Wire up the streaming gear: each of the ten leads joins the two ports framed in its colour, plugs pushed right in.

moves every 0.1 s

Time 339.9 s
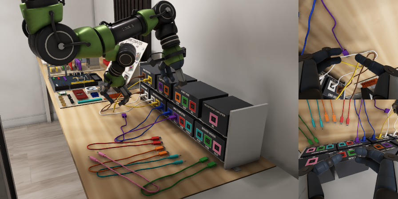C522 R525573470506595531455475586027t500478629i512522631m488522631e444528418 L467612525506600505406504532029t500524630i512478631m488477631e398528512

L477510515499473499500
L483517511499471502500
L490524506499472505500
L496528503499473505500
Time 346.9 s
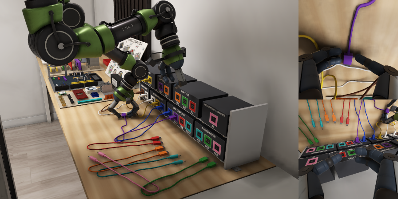C522 R525573470506595531455475586027t500478629i512522631m488522631e444528418 L475631532499600505403500474029t500524630i512477631m488478630e429519520

L499504502
hold
L499503500m500499500
hold
Li500501500
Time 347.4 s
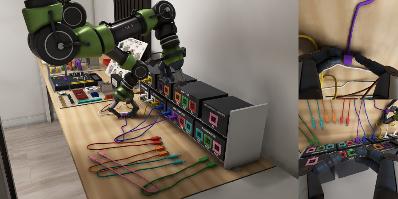C522 R525573470506595531455475586027t500478629i512522631m488522631e444528418 L475632533498600505403500474029t500524629i512477630m488477631e430518521

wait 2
L499500500t500500502
L498498500
L498498501m500501500
L498499503
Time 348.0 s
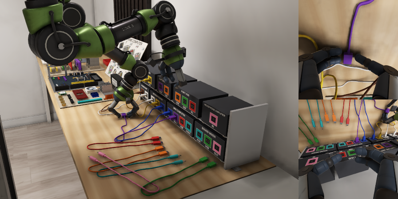C522 R525573470506595531455475586027t500478629i512522631m488522631e444528418 L475631533498600505403500474029t500523630i512478630m488477631e429519521

L498501502i500499500
L498502501
hold
L499502500t500501501
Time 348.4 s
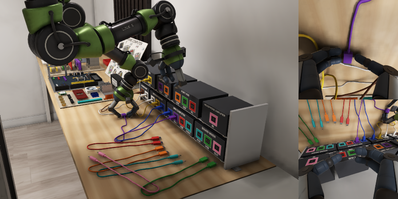C522 R525573470506595531455475586027t500478629i512522631m488522631e444528418 L475632533498600505403500474028t500523629i512477630m488478631e429519521

Lt500502501
hold
hold
Lt500496501i500505500m500505500
